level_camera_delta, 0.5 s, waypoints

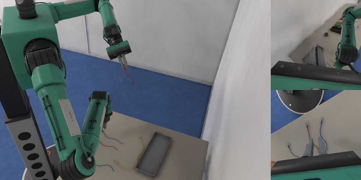R -142 903 800, 0 100 0, 64 0 77, 15. L -29 573 886, 34 46 -82, -92 33 -20, 4. Camera 988, 2 63 78, 100 -3 0

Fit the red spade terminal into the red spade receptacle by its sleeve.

R462572492500500500500 L500501500500500500496
